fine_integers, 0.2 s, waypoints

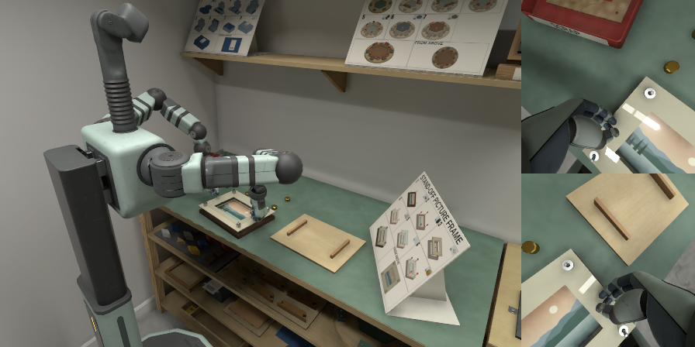R 435 -112 929, 3 72 -70, 3 -70 -71, 4, tips 13 35 104, 20 53 105, 6 49 105, -8 36 47. L 435 119 934, 3 -71 -71, -2 -71 71, 3, tips 13 -38 103, 19 -54 105, 6 -51 105, -9 -37 47. Base. Camera -276 -909 1617, 62 65 -43, 72 -69 -1
43479,-11212,92912,-23442,-214,-511,378,1290,3465,10366,2013,5313,10494,597,4893,10527,-825,3596,4659,43465,11858,93403,23541,-36,443,255,1288,-3776,10291,1932,-5435,10461,598,-5148,10528,-870,-3664,4673,0,0,0

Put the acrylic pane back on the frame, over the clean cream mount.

43465,-11273,92546,-23527,-225,-494,0,1406,4994,9733,1915,4666,10323,402,3905,10016,-823,3600,4651,43450,11959,93069,23593,-46,430,0,1381,-5050,9700,1886,-4920,10318,504,-4136,10031,-868,-3667,4665,3,5,1
